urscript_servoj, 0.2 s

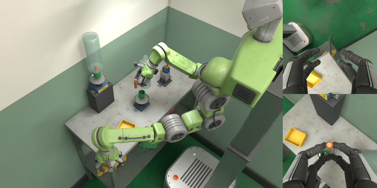R joints -36 -4 69 56 143 118 -135, 514 133 184, 32 29 -90, 67 -74 0, 11, tips 18 -14 146, 18 13 146, -18 6 146, -18 -3 146. L joints 60 -12 83 42 120 147 -63, 297 571 131, 0 0 -100, 56 83 0, 53, tips 18 35 146, 18 -34 146, -18 -34 146, -18 34 146. Torso joints 752. Base. Camera -117 832 1178, 43 -49 -76, -75 -67 1
servoj([-0.6296, -0.0707, 1.2104, 0.9807, 2.4920, 2.0607, -2.3555]) # right
rq_move(233) # right
set_thumb([0.018, -0.014, 0.146]) # right
set_index([0.018, 0.013, 0.146]) # right
set_middle([-0.018, 0.006, 0.146]) # right
set_ring([-0.018, -0.003, 0.146]) # right
servoj([1.0453, -0.2157, 1.4417, 0.7343, 2.1030, 2.5686, -1.1081]) # left
rq_move(148) # left
set_thumb([0.018, 0.035, 0.146]) # left
set_index([0.018, -0.034, 0.146]) # left
set_middle([-0.018, -0.034, 0.146]) # left
set_ring([-0.018, 0.034, 0.146]) # left
set_torso([0.752])
set_base([0.000, 0.000, 0.0000])

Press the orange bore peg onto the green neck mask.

servoj([-0.6619, -0.2016, 1.2763, 1.0677, 2.4502, 2.1137, -2.3577]) # right
rq_move(255) # right
set_thumb([0.018, 0.009, 0.134]) # right
set_index([0.018, -0.020, 0.127]) # right
set_middle([-0.018, -0.025, 0.124]) # right
set_ring([-0.018, 0.029, 0.123]) # right
servoj([1.0438, -0.2143, 1.4393, 0.7355, 2.1037, 2.5669, -1.1056]) # left
rq_move(146) # left
set_middle([-0.018, -0.035, 0.146]) # left
set_base([0.000, 0.000, -0.0001])
